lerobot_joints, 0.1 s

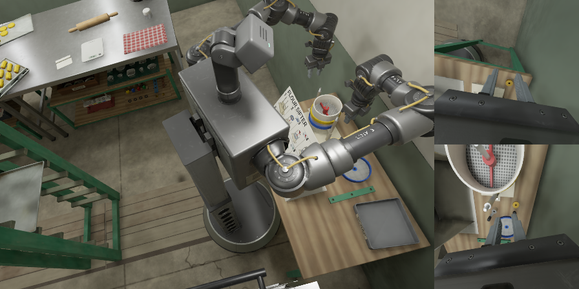R joints 102 12 -112 95 -70 9 80, 538 -105 206, 0 0 -100, 100 4 0, 22. L joints 92 18 -116 69 -66 10 38, 629 222 133, 0 0 -100, 97 -25 0, 36. Torso joints 880. Base. Camera -109 -432 1154, 10 48 -87, 87 -46 -15
{"right_j1.pos": 101.6, "right_j2.pos": 12.1, "right_j3.pos": -112.2, "right_j4.pos": 94.8, "right_j5.pos": -69.6, "right_j6.pos": 9.4, "right_j7.pos": 79.8, "right_grip.pos": 20, "left_j1.pos": 92.1, "left_j2.pos": 18.5, "left_j3.pos": -116.0, "left_j4.pos": 69.2, "left_j5.pos": -66.5, "left_j6.pos": 10.2, "left_j7.pos": 37.9, "left_grip.pos": 33, "t1.pos": 880.2, "forward.pos": 0.0, "left.pos": 0.0, "turn_left.pos": 0.0}

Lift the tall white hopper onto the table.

{"right_j1.pos": 101.7, "right_j2.pos": 4.2, "right_j3.pos": -110.8, "right_j4.pos": 83.7, "right_j5.pos": -71.0, "right_j6.pos": 13.3, "right_j7.pos": 88.3, "right_grip.pos": 20, "left_j1.pos": 92.2, "left_j2.pos": 18.5, "left_j3.pos": -116.0, "left_j4.pos": 69.2, "left_j5.pos": -66.5, "left_j6.pos": 10.2, "left_j7.pos": 37.9, "left_grip.pos": 33, "t1.pos": 879.9, "forward.pos": -0.2, "left.pos": 0.0, "turn_left.pos": 0.0}
